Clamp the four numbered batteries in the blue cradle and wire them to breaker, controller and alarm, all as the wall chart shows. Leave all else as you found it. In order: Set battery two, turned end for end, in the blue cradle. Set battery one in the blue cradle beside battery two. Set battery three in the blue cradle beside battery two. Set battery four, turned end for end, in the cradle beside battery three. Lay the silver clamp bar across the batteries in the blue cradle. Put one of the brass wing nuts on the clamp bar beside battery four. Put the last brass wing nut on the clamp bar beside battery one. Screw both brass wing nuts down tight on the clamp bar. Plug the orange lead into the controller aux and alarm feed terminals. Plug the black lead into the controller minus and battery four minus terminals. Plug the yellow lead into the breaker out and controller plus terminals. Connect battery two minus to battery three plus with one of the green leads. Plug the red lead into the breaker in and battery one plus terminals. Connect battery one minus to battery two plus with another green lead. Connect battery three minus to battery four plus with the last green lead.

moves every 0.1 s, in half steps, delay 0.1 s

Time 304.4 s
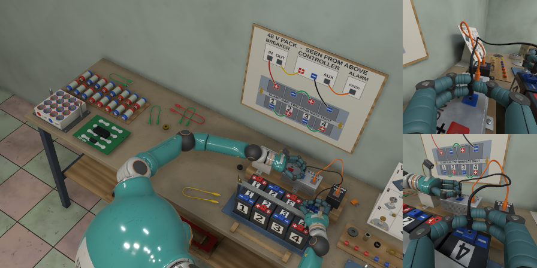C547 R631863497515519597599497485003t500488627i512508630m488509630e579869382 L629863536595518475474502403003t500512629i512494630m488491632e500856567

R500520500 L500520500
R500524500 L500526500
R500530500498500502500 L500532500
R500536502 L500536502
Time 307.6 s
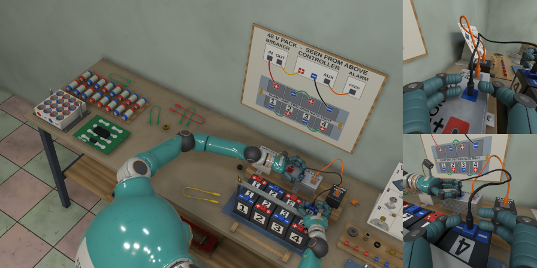C547 R631866496515520597599497485025t500478630i512520631m488521631e579870382 L629866536595518475474502403024t500521629i512480631m488480630e500857567

R498496484 L484496504
R496494476 L476494506
R495486468 L470488509
R495476466 L466476509
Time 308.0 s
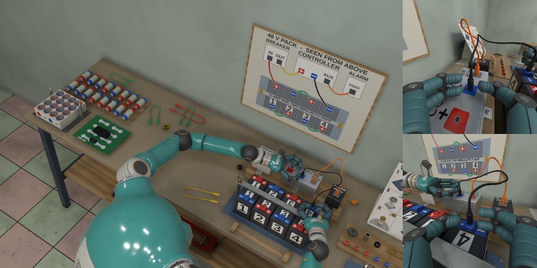C547 R630864492515520597599497485025t500478630i512520631m488520631e578870379 L624864537595518475474502403024t500521629i512480631m488480630e497858569

R495462468 L470464509
R496448476 L478448506
R498454484 L486454502
R498478494 L494478500
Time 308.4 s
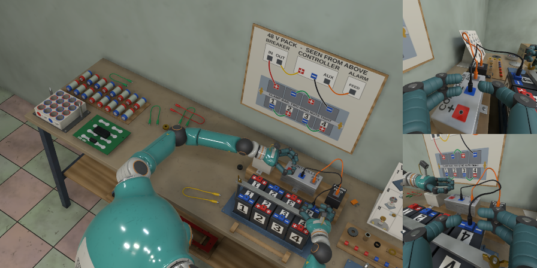C547 R629855486516520597599497485025t500478630i512520631m488520631e578866373 L619855538595518475474503403024t500521629i512480631m488480630e492855573

L498498500498500502500
hold
L500500500500500500500
R500500500
R500496500t500503500i500497500m500497500 L502500500t500505500i500496500m500495500
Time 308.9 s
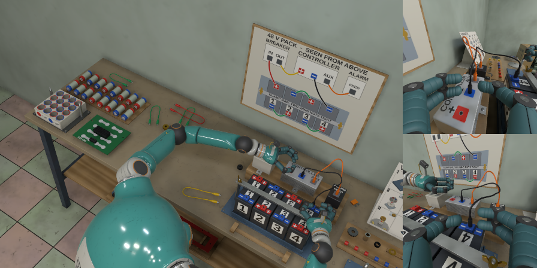C547 R629854486515520597599497485025t500478630i512520631m488520631e578864372 L618854538595519475474502403024t500521629i512480631m488480630e491853574

R494476500t500506497i500495498m500495498 L502490500t500509500i500491500m500491500
R484460498498498498500t500503500i500497500m500498500 L498480500
R472468499482488488500t500506497i500495498m500494498 L492468500
R464490499462478481500t500511494i500490495m500489495 L484466498
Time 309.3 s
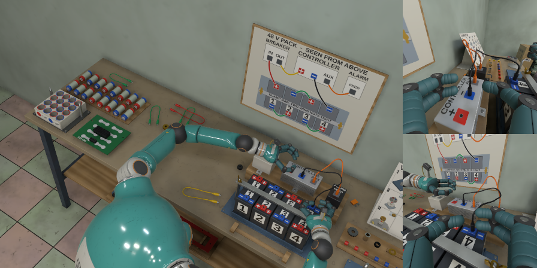C547 R627848485514522597599495487017t500483629i512517630m488516630e579861371 L618851538595519475474502403040t500529629i512472631m488472630e491852574

R458502501452474475500t500499501i500501501m500501501 L472472497500504502500
R454508501449472473500 L462484497500510502500
R450510501449472471500m500507503 L458488495500512502500
R446514501447472473500 L456494493500510502500
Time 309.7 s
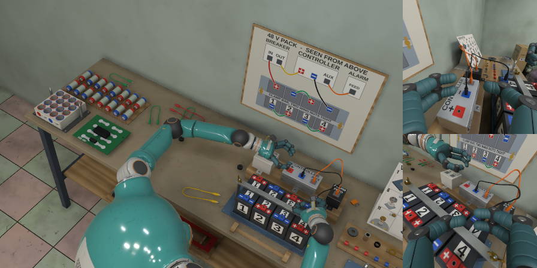C547 R617849485503553585596475512014t500484629i512515630m488515630e583848374 L611845537594520471470502405042t500530629i512471631m488471630e487848577

R444516501447472473500 L456494493500510502500
R444514501447472473500 L456496495500510504500
R444514501447470473500 L456496493500510504500
R444516503447472473500 L456496493500510502500
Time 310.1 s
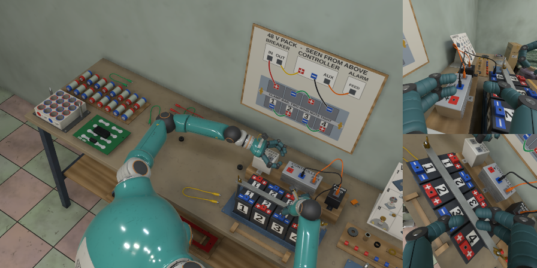C547 R605853485502581558584467543018t500482630i512517631m488517631e586837383 L601844536591522464463501407042t500530629i512471631m488471630e479843581

R442518503447472471500 L456496493500510502500
R442516503447472471500 L456496493500510502500
R442516503449472473500 L456496493500508502500
R442516503450472475500e491452574 L458496493500508502500
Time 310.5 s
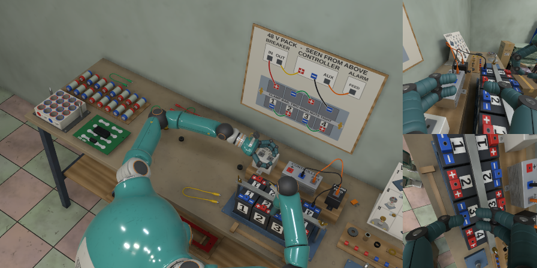C547 R593857484513596525565473571018t500482630i512517631m488517631e587827398 L591843534588523458456501410042t500530629i512471631m488471630e471841583

R454514503458478479500e485442564 L466496495500508502500
R466510501470484483500e485452546 L474498496500506502500
R482506498484490490500e490472524 L486498496500504502500
Re498496508
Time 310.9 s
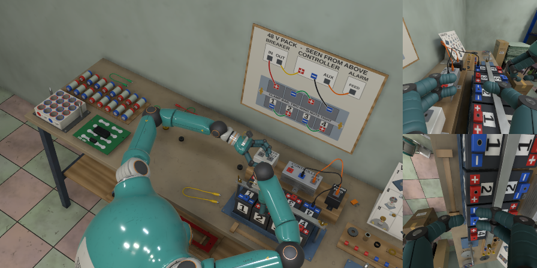C547 R584860484526597500549487586018t500482630i512517631m488517631e585816412 L584842533585524454452501412042t500530629i512471631m488471630e465839584

hold
R500500502
hold
hold
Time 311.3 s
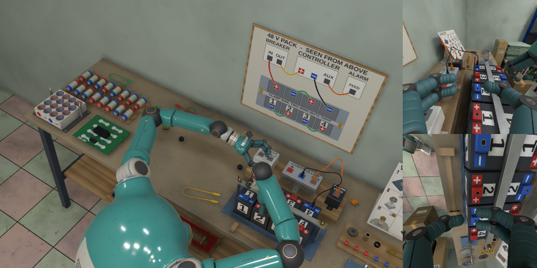C547 R584860484526597500549487586018t500482630i512517631m488517631e584816413 L584842532585525453452500412042t500530629i512471631m488471630e465839584

R500502500
R500502502
hold
hold
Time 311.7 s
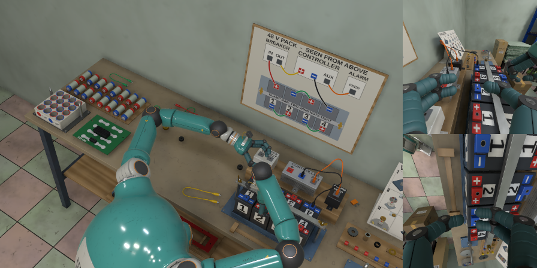C547 R583860484526597500549487586018t500482630i512517631m488517631e584816413 L584842532585525453452500412042t500530629i512471631m488471630e465839584

hold
B498502503
B492507512
R496500500 B484515525
B477522536
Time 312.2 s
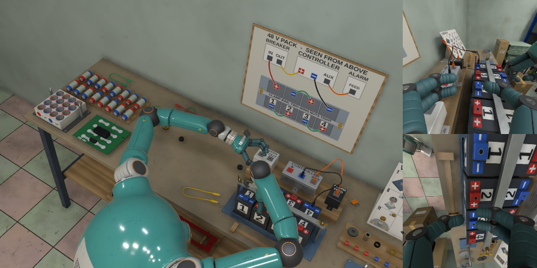C547 R581861488525597501547487588018t500482630i512517631m488517631e583816415 L580843536586525455454500411042t500530629i512471631m488471630e461839585

B471527544
B468530549
B468529549
B471527545
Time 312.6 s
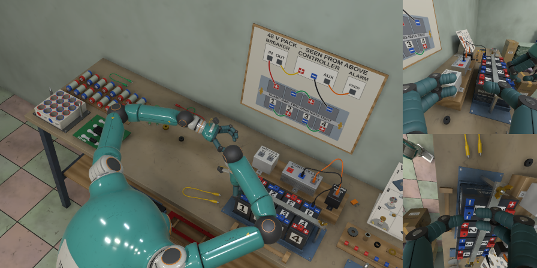C547 R555860508525597504534487593018t500482630i512517631m488517631e570816435 L548843556591525467466500406042t500530629i512471631m488471630e427839587

B476522538
B482516527
L506500498500500500500 B490509514
L506500498
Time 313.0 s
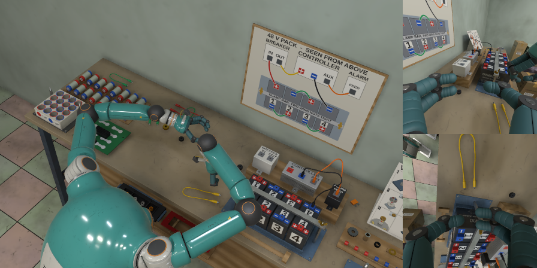C547 R535860520525597506524487596018t500482630i512517631m488517631e556816451 L523842567594524477476500403042t500530629i512471631m488471630e396839586

hold
hold
hold
hold
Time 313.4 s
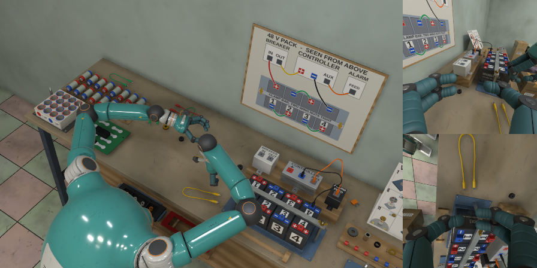C547 R536861520525597507524487596018t500482630i512517631m488517631e555816452 L524843567594524477476500403042t500530629i512471631m488471630e395839586

hold
hold
hold
R498542502e502500496
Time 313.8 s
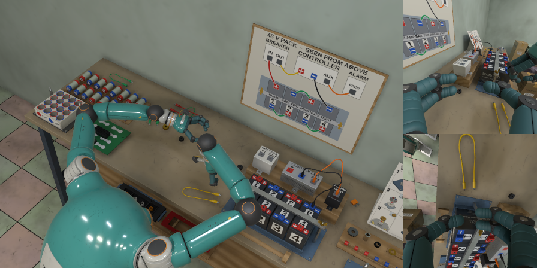C547 R535860520525597507524487596018t500482630i512517631m488517631e555816452 L523842567594524477476500403042t500530629i512471631m488471630e394839586

R496584504500502500500e504516500
R498600504
R496598504
R496598504500502500500
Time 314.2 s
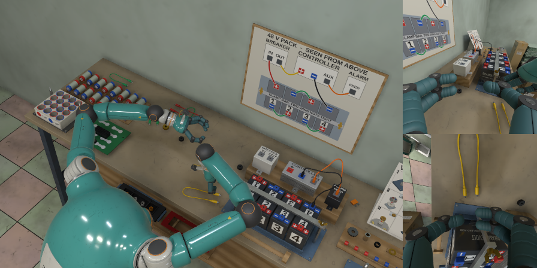C547 R534878521525597506525487596018t500482630i512517631m488517631e556820452 L523842567594524477476500403042t500530629i512471631m488471630e394840586

R496592504
R498556502
R498518500500500500500
hold
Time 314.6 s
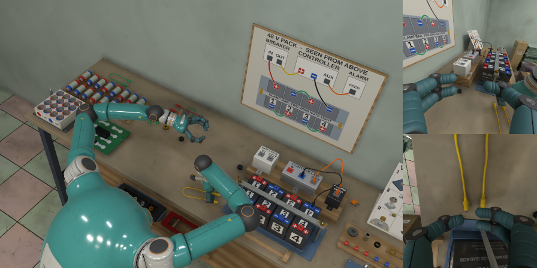C547 R534893522525597506526487596018t500482630i512517631m488517631e556830454 L523842567594524477476500403042t500530629i512471631m488471630e394840586

hold
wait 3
R502498500
R504498500
hold
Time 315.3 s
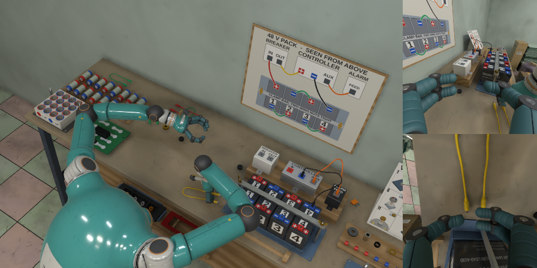C547 R534893521525597506526488596018t500482630i512517631m488517631e556830454 L523842567594524477476500403042t500530629i512471631m488471630e394839586

hold
hold
R500514500
R500530500
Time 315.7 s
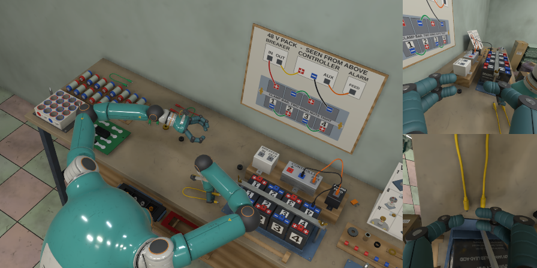C547 R534893522525597506526488596018t500482630i512517631m488517631e556830454 L523842567594524477476500403042t500530629i512471631m488471630e394840586

R500538500
R500536500500498500500
R500532500
R500524500
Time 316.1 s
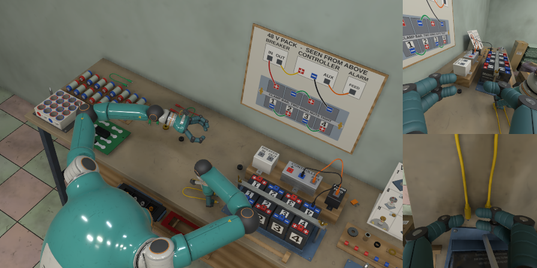C547 R534901521525597505525488596018t500482630i512517631m488517631e556834454 L523842567594524477476500403042t500530629i512471631m488471630e394840586

R500518500
R500514500
R500508500
hold
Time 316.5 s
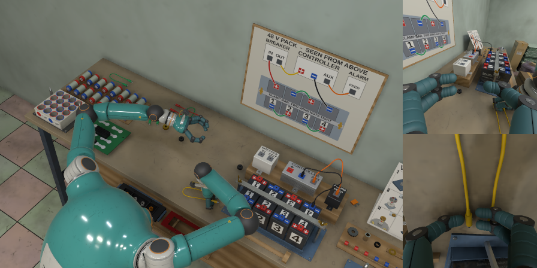C547 R534905521525597506525488596018t500482630i512517631m488517631e556836454 L523842567594524477476500403042t500530629i512471631m488471630e394839586

hold
hold
hold
hold
R500502500
hold
R500500500t500499500
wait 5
Rt500501500i500499500m500499500
Rt500505500i500495500m500495500
hold
Rt500504500i500495500m500495500
Rt500503500i500495500m500495500
